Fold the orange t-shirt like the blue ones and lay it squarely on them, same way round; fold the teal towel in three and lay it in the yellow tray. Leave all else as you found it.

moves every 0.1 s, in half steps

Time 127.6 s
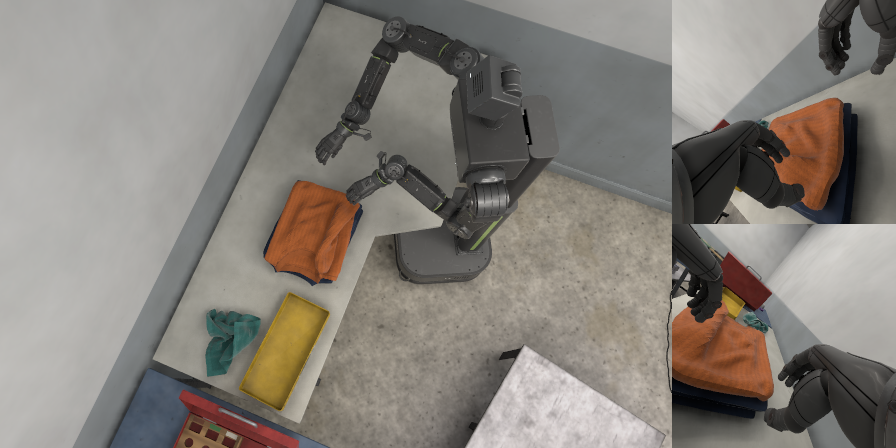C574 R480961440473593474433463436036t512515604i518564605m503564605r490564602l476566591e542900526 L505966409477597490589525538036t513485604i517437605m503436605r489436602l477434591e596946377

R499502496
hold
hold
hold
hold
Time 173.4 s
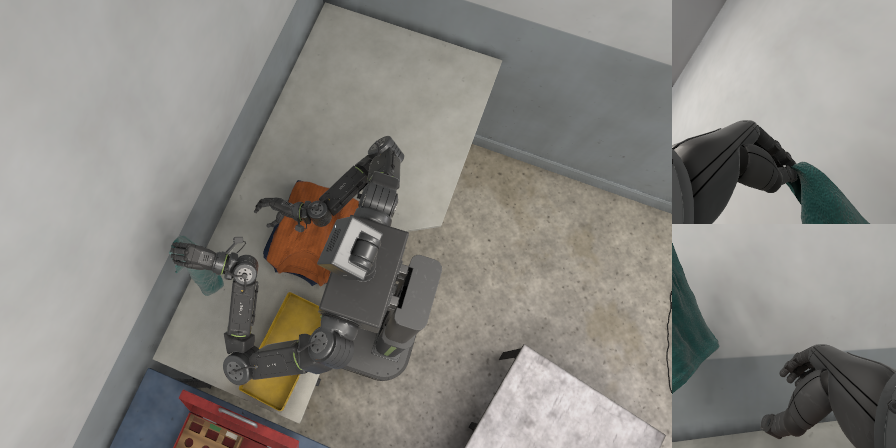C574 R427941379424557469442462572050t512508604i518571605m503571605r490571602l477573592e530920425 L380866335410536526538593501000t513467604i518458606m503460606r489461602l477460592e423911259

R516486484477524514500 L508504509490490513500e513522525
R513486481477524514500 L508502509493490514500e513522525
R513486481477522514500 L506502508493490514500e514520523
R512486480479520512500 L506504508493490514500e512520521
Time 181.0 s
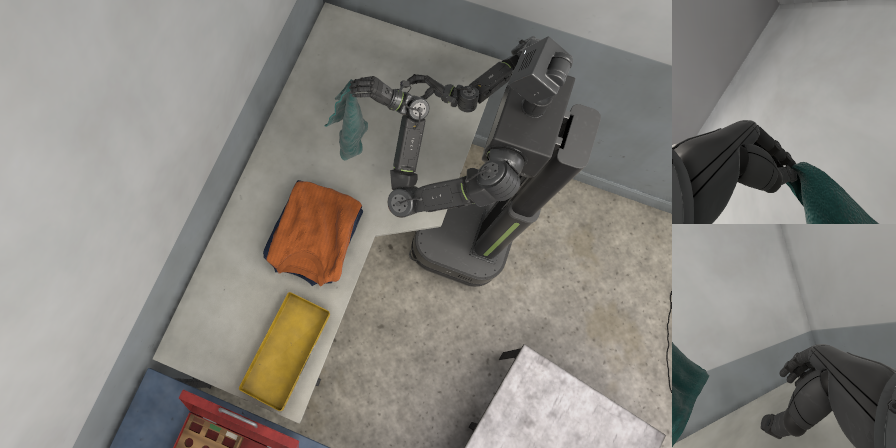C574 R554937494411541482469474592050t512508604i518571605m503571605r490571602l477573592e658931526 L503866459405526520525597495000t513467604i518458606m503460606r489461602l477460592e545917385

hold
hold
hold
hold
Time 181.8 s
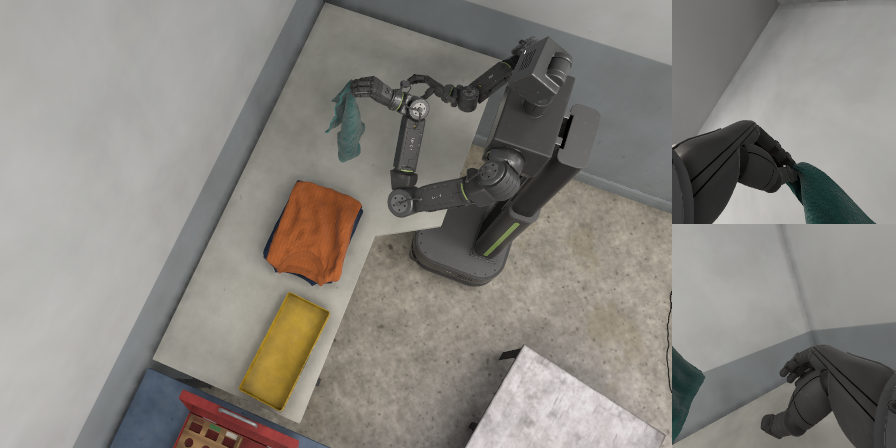C574 R554937494411541482469474592050t512508604i518571605m503571605r490571602l477573592e658931526 L503866459405526520525597495000t513467604i518458606m503460606r489461602l477460592e545917385

hold
hold
hold
hold
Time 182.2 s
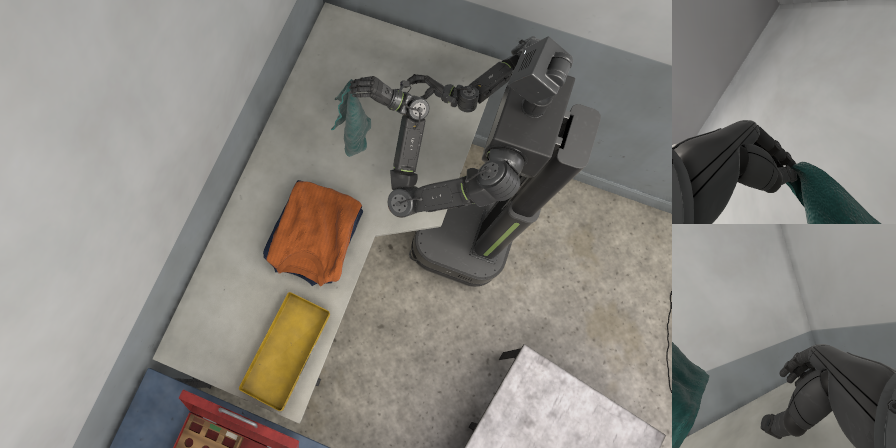C574 R554937494411541482469474592050t512508604i518571605m503571605r490571602l477573592e658931526 L503867459405526520525597495000t513467604i518458606m503460606r489461602l477460592e545917385

hold
hold
hold
hold
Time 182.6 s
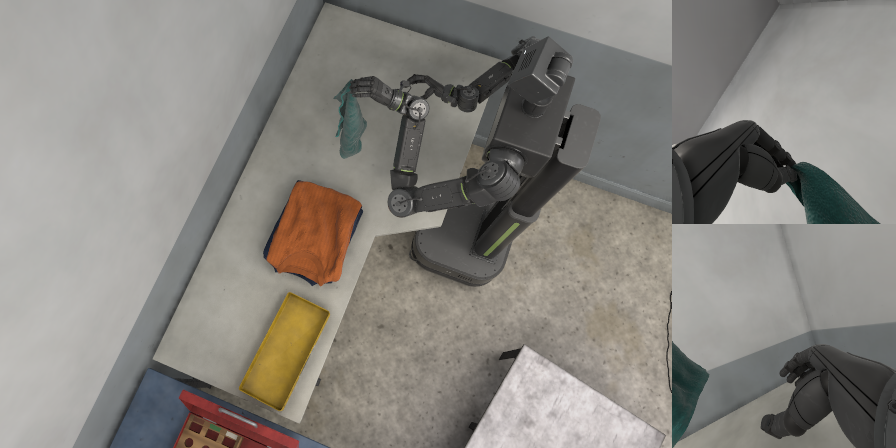C574 R554937494411541482469474592050t512508604i518571605m503571605r490571602l477573592e658931526 L503866459405526520525597495000t513467604i518458606m503460606r489461602l477460592e545917385

hold
hold
hold
hold
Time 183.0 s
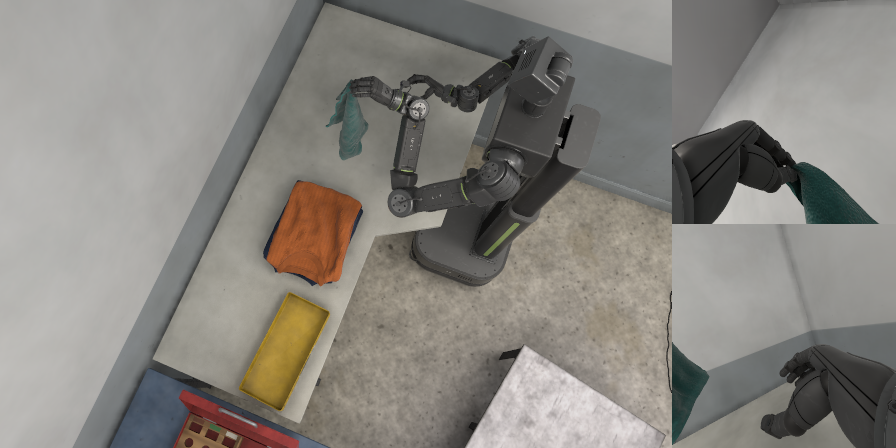C574 R554937494411541482469474592050t512508604i518571605m503571605r490571602l477573592e658931526 L503866459405526520525597495000t513467604i518458606m503460606r489461602l477460592e545917385

hold
hold
hold
hold
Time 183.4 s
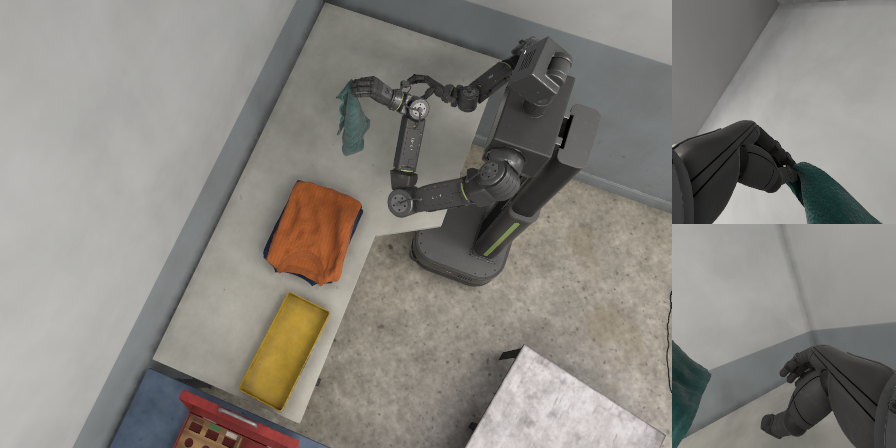C574 R554937494411541482469474592050t512508604i518571605m503571605r490571602l477573592e658931526 L503866459405526520525597495000t513467604i518458606m503460606r489461602l477460592e545917385

hold
hold
hold
hold
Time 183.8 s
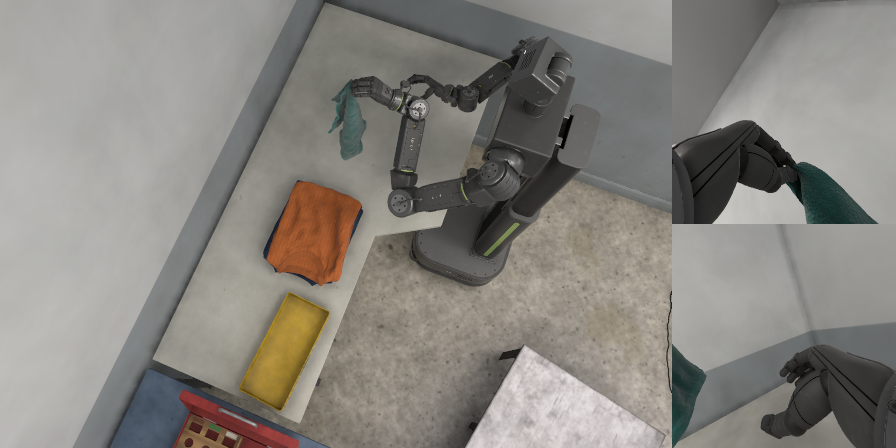C574 R554937494411541482469474592050t512508604i518571605m503571605r490571602l477573592e658931526 L503866459405526520525597495000t513467604i518458606m503460606r489461602l477460592e545917385

hold
hold
hold
hold
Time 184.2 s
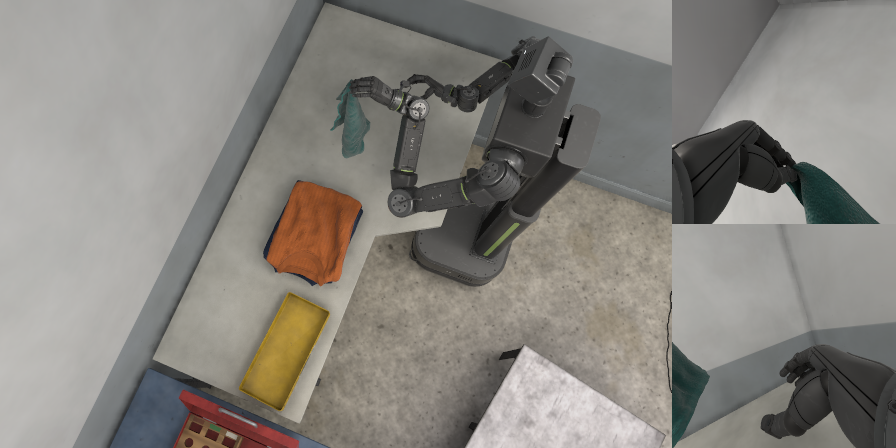C574 R554937494411541482469474592050t512508604i518571605m503571605r490571602l477573592e658931526 L503866459405526520525597495000t513467604i518458606m503460606r489461602l477460592e545917385

hold
hold
hold
hold
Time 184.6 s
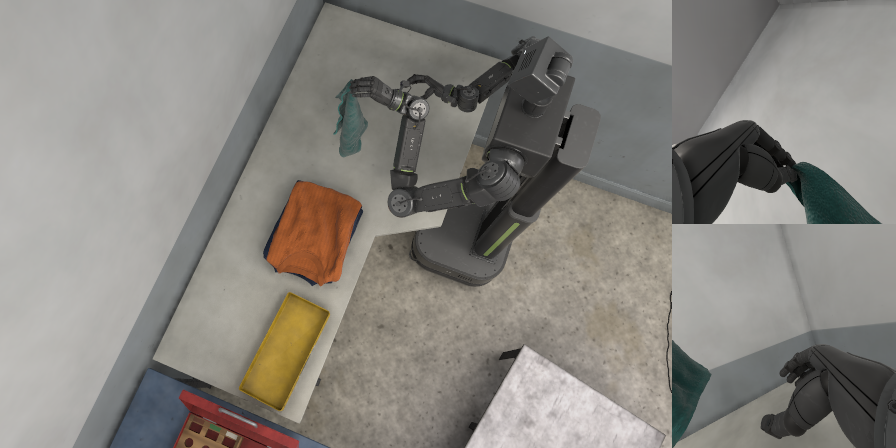C574 R554937494411541482469474592050t512508604i518571605m503571605r490571602l477573592e658931526 L503867459405526520525597495000t513467604i518458606m503460606r489461602l477460592e545917385

hold
hold
hold
hold
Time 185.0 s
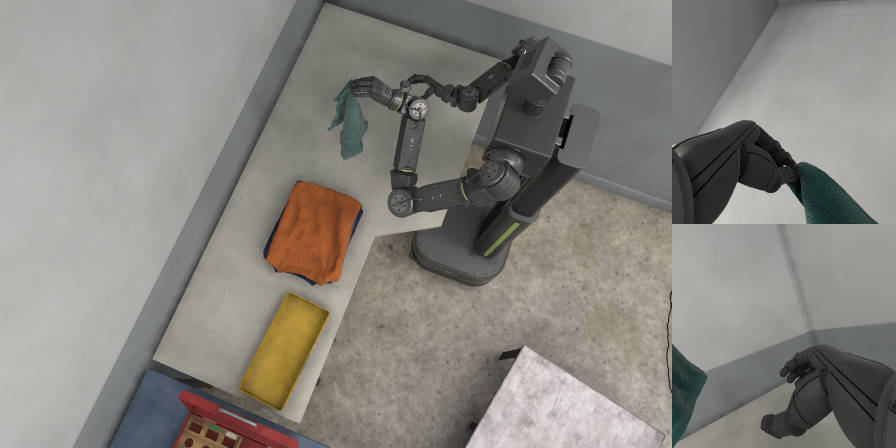C574 R554937494411541482469474592050t512508604i518571605m503571605r490571602l477573592e658931526 L503867459405526520525597495000t513467604i518458606m503460606r489461602l477460592e545917385

hold
hold
hold
hold
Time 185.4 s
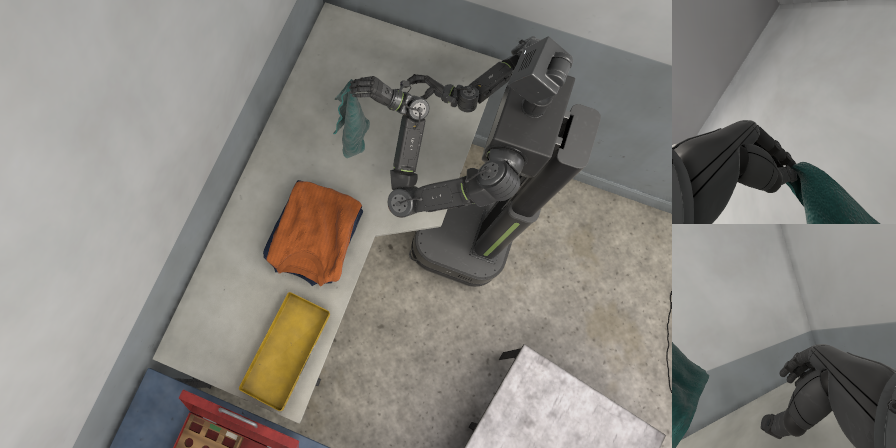C574 R554937494411541482469474592050t512508604i518571605m503571605r490571602l477573592e658931526 L503866459405526520525597495000t513467604i518458606m503460606r489461602l477460592e545917385

hold
hold
hold
hold
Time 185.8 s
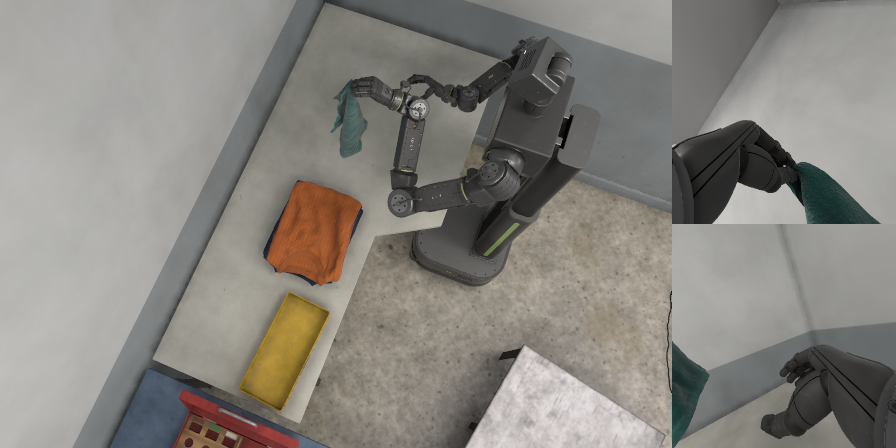C574 R554937494411541482469474592050t512508604i518571605m503571605r490571602l477573592e658931526 L503866459405526520525597495000t513467604i518458606m503460606r489461602l477460592e545917385

hold
hold
hold
hold
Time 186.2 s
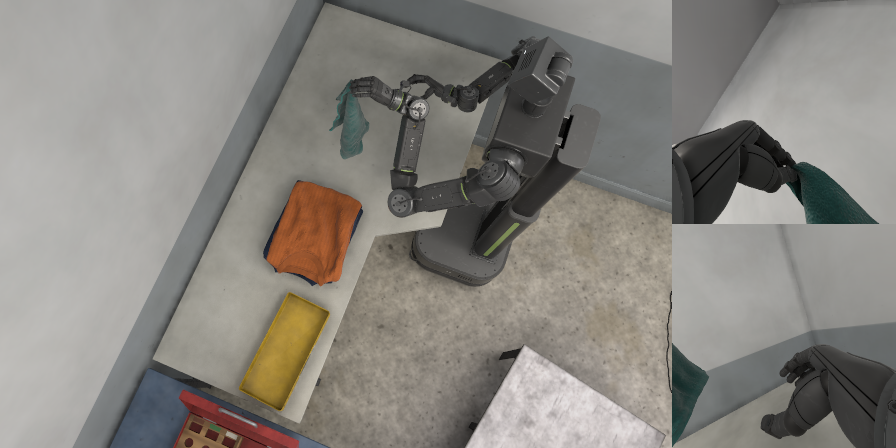C574 R554937494411541482469474592050t512508604i518571605m503571605r490571602l477573592e658931526 L503866459405526520525597495000t513467604i518458606m503460606r489461602l477460592e545917385

hold
hold
hold
hold
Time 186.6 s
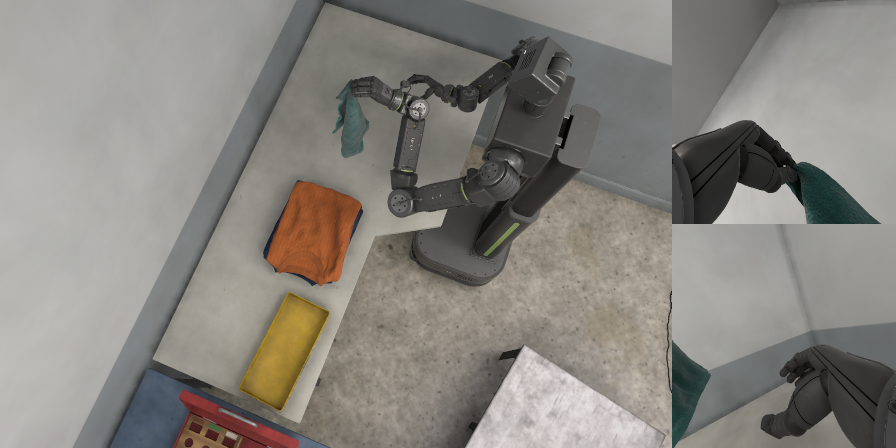C574 R554937494411541482469474592050t512508604i518571605m503571605r490571602l477573592e658931526 L503866459405526520525597495000t513467604i518458606m503460606r489461602l477460592e545917385

hold
hold
hold
hold
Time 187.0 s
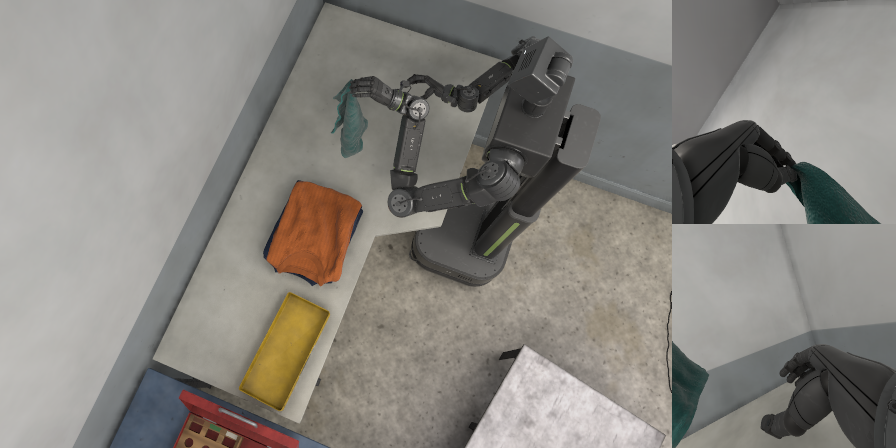C574 R554937494411541482469474592050t512508604i518571605m503571605r490571602l477573592e658931526 L503866459405526520525597495000t513467604i518458606m503460606r489461602l477460592e545917385

hold
hold
hold
hold
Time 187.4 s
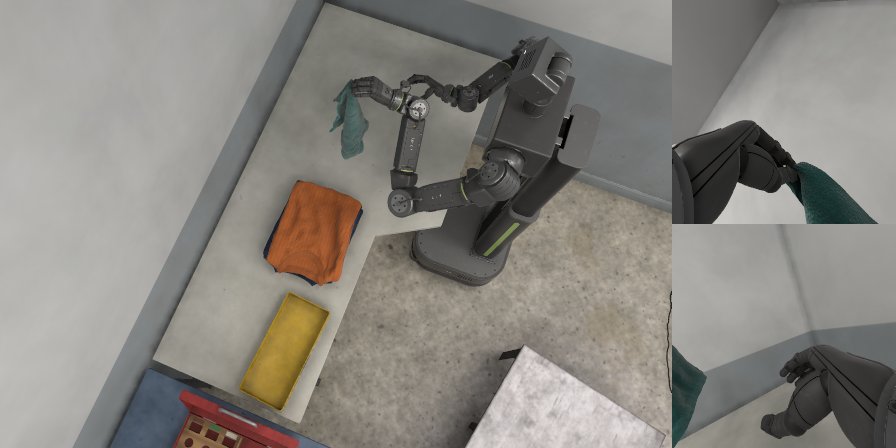C574 R554937494411541482469474592050t512508604i518571605m503571605r490571602l477573592e658931526 L503866459405526520525597495000t513467604i518458606m503460606r489461602l477460592e545917385

hold
hold
hold
hold
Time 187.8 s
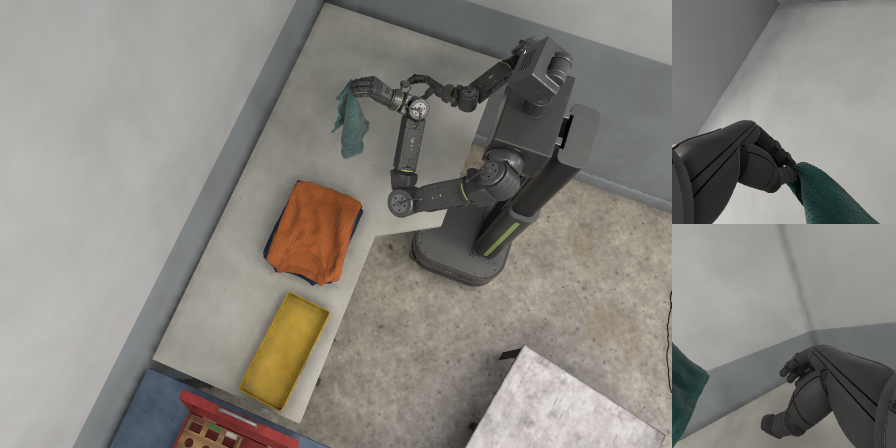C574 R554937494411541482469474592050t512508604i518571605m503571605r490571602l477573592e658931526 L503866459405526520525597495000t513467604i518458606m503460606r489461602l477460592e545917385

hold
hold
hold
R505500506502498496500t501503500i500498500m500498500r500498500l500497500 L504500507500504500500
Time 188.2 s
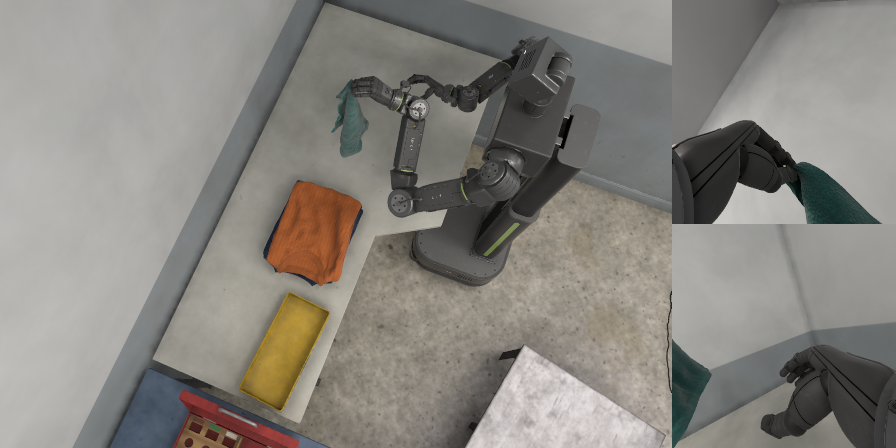C574 R554937494411541482469474592050t512508604i518571605m503571605r490571602l477573592e658931526 L503866459405526520525597495000t513467604i518458606m503460606r489461602l477460592e545917385

R510504515504496492500t501506500i500495500m500495500r500495500l500494500 L504502520500510500500e509510511
R517506527507494486500 L505506537499518498500e515518518
R522510539509492482500t500505500i500495500m500495500r500495500l500496500 L505510550499524498500
R524512545509490480500t500505500m500499500 L506514560499528498500
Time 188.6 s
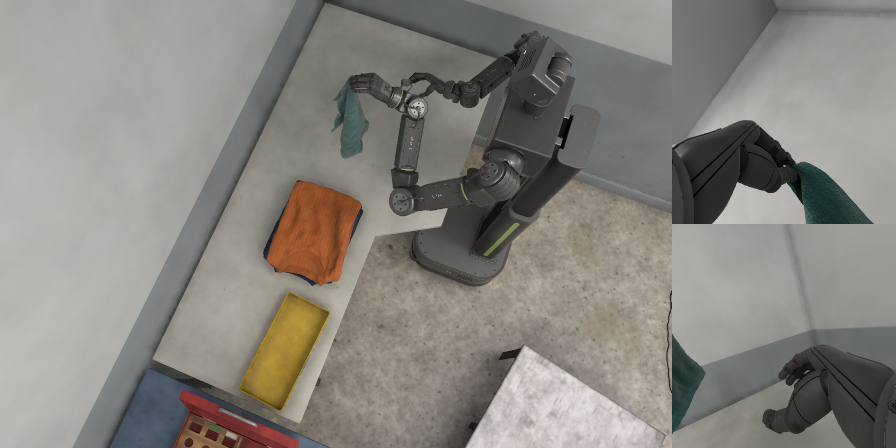C574 R555938496413546481466474590041t513513604i518566606m503566605r490567602l477567592e660926531 L503867463407526525525596493000t513467604i518458606m503460606r489461602l477460592e546919387

R525514549509490477500t501517497i500491499m500496499 L507516565499532498500
R524514548509488474500t500502500i500498500m500499500 L505518566499534498500
R524514548509488474500t499497501i500501500m500499500 L507520565499534498500
R523514546511488475500 L508522563499534498500
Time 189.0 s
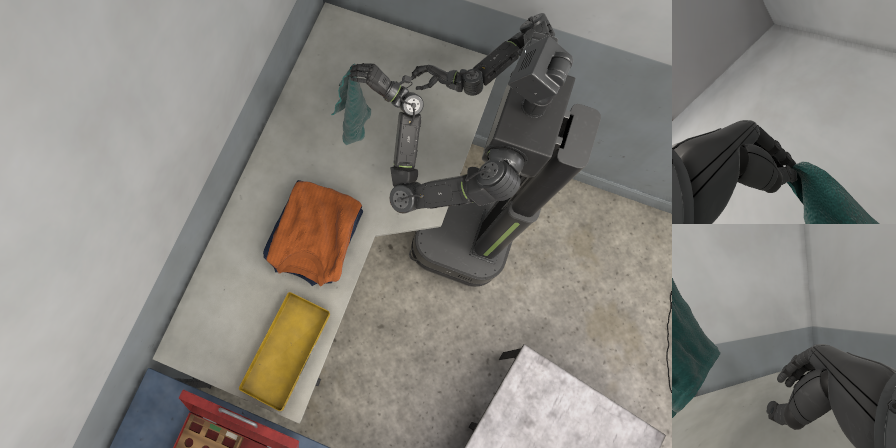C574 R560941505423559478456475586030t513520604i518562605m503564605r490564602l477566592e663915541 L504871476414528543524596487000t513467604i518458606m503460606r489461602l477460592e546919389

R520512546511490475500 L509524560499534496500
R519514544512490474500t500498500 L510524559499534496500e493492504
R517514543512488474500 L513526557499534496500e493490504
R518514540512488474500 L515526555499534498500e493492504
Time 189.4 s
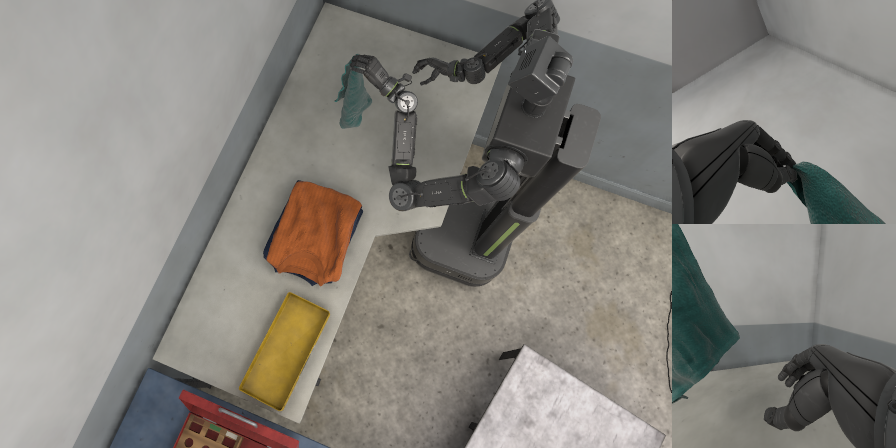C574 R563944513433571477447476581036t512515605i518564605m503564605r490564602l477566592e664904547 L505875488424530558524596482000t513467604i518458606m503460606r489461602l477460592e546918390

R516514538511488475500 L515528553499532498500e497494505
R516514538512488477500 L518530553499530498500
R514514538513488478500 L522532552497526497500
R514516538516486479500 L525536555497524497500
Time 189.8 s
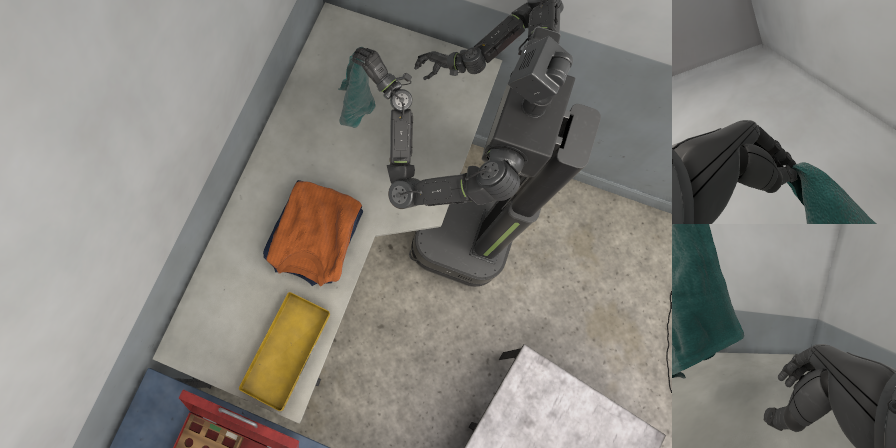C574 R566947520445581478438478576036t512515605i518564605m503564605r490564602l477566592e664895552 L508880497435531569521595477000t513467604i518458606m503460606r489461602l477460592e546918392

R514518538517486480500 L525538558496522498500e502498527
R512518537516486482500 L526540559496522498500e504498530
R511518538517486483500 L526544559496520498500e506500532
R509516536517486483500 L525546558497520497500e514506535
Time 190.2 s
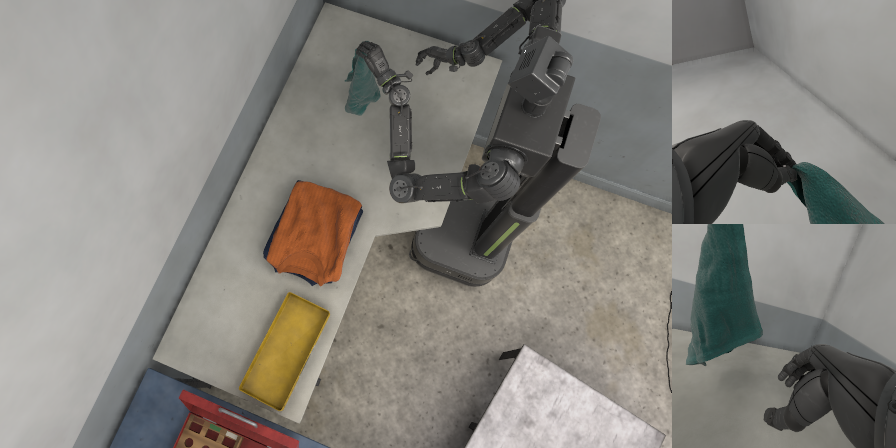C574 R568950527456588482430479569036t512515605i518564605m503564605r490564602l477566592e664889553 L512887508444533576519594473000t513467604i518458606m503460606r489461602l477460592e547918396

R508516535517486483500 L525550555497520497500
R507516530516486482500 L522550552497520497500
R506518529517486480500 L520552543496520498500
R504516523517484483500 L515552534496520498500
